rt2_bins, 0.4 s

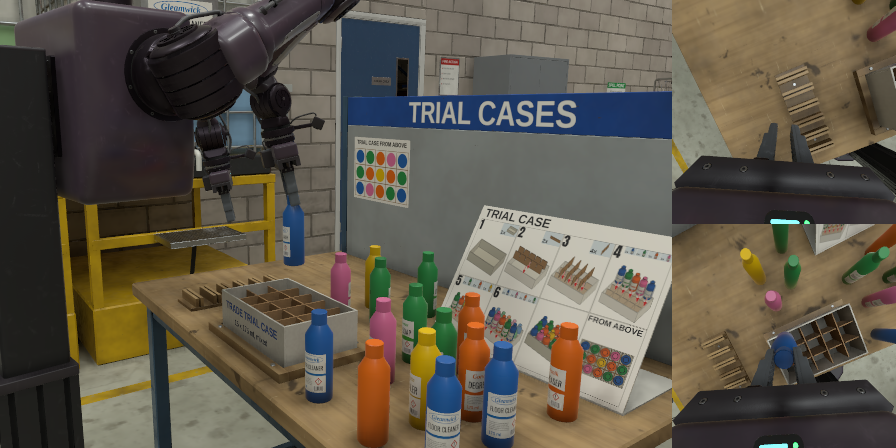R 446 47 1102, 19 -10 -98, -46 -89 0, 25. L 487 357 1018, 17 -12 -98, -57 -82 0, 18. Base. Camera -332 -934 1290, 66 72 -19, 74 -68 1

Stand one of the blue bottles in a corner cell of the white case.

0 121 145 119 128 129 142 208 128 128 128 128 128 128 213 128 128 128
